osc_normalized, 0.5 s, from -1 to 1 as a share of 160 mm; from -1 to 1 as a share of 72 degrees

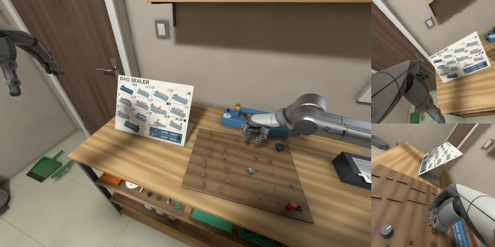R 586 -247 114, 3 3 -100, 58 82 4, 16, tips 16 35 134, 26 67 135, 7 67 135, -11 43 71. L 472 399 414, 0 0 -100, -100 0 0, 104, tips 9 10 133, 25 -112 135, 6 -113 135, -11 -113 131. Base. Camera 138 5 568, 76 5 -65, 6 -100 0

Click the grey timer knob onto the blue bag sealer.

[-0.501, -0.023, -0.239, 0.004, -0.007, 0.353, 0.69, 0.000, 0.000, 0.000, 0.000, 0.000, 0.000, 0.000, 0.000, 0.000, 0.000, 0.000, 0.000, 0.000, 0.000, 0.000, 0.000, 0.000, 0.000, -1.00, 0.000, 0.000, 0.000, 0.000, 0.000, 0.000, 0.000, 0.000, 0.000, 0.000, 0.000, 0.000, 0.000, 0.000, 0.000]
